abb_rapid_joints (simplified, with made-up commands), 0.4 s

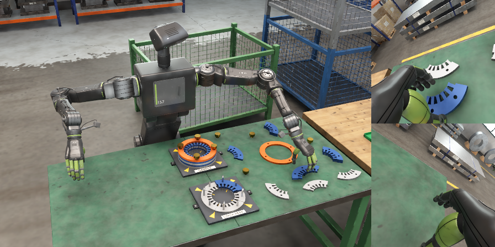R joints 112 114 -108 124 70 -62 23, 333 -482 169, 0 1 -100, 99 -17 0, 96, tips 15 -12 123, 21 106 124, 4 106 125, -13 107 122, -28 104 102. L joints 76 74 -97 79 64 -36 47, 527 533 57, 5 -6 -100, -91 -41 -2, 65, tips 14 -7 125, 21 -87 125, 4 -87 125, -13 -87 121, -28 -89 109. Torso joints 444. Base. Camera 1725 -465 1217, -80 27 -53, 33 94 -1
T_ROB_R: MoveAbsJ [112.0,114.3,-108.4,124.1,70.0,-61.9,23.5], v10, fine, tool0;
T_ROB_R: g_MoveTo 96.0;
T_ROB_R: Set_thumb [15.0,-12.1,123.1];
T_ROB_R: Set_index [21.1,105.7,124.2];
T_ROB_R: Set_middle [4.0,106.3,125.3];
T_ROB_R: Set_ring [-12.5,106.7,121.6];
T_ROB_R: Set_little [-28.1,104.4,102.2];
T_ROB_L: MoveAbsJ [75.6,74.4,-96.9,79.3,64.3,-35.6,47.4], v10, fine, tool0;
T_ROB_L: g_MoveTo 64.6;
T_ROB_L: Set_thumb [14.4,-7.1,124.5];
T_ROB_L: Set_index [20.8,-86.8,125.4];
T_ROB_L: Set_middle [3.9,-86.7,125.5];
T_ROB_L: Set_ring [-12.7,-87.0,121.4];
T_ROB_L: Set_little [-27.6,-89.1,109.2];
Set_torso [443.8];
Set_base [0.0,0.0,0.0];

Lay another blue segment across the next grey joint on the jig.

T_ROB_L: MoveAbsJ [73.2,72.9,-97.1,77.5,63.5,-33.5,49.6], v60, fine, tool0;
T_ROB_L: g_MoveTo 65.0;
T_ROB_L: Set_thumb [14.5,-6.8,124.5];
T_ROB_L: Set_index [20.8,-87.2,125.4];
T_ROB_L: Set_middle [3.9,-86.9,125.5];
T_ROB_L: Set_ring [-12.7,-87.2,121.4];
T_ROB_L: Set_little [-27.5,-89.2,109.6];
